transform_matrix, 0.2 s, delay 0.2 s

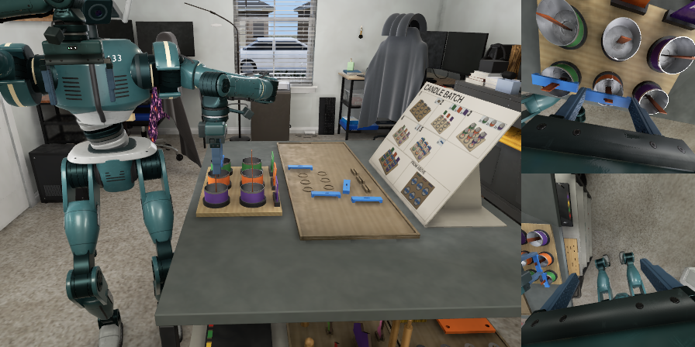R 416 1 275, 0 0 -100, 0 -100 0, 110. L 413 299 81, 1 0 -100, 96 -27 1, 75. Base. Camera 1312 128 430, -88 28 -38, 31 95 0
right matrix: 1.000 -0.001 0.000 0.416 -0.001 -1.000 0.001 0.001 0.000 -0.001 -1.000 0.275; gripper: 0.110
left matrix: 0.266 0.964 0.011 0.413 0.964 -0.266 -0.003 0.299 0.000 0.011 -1.000 0.081; gripper: 0.075
base: 0.000 0.000 0.000

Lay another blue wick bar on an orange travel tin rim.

left matrix: 0.266 0.964 0.011 0.413 0.964 -0.266 -0.003 0.299 0.000 0.011 -1.000 0.071; gripper: 0.065
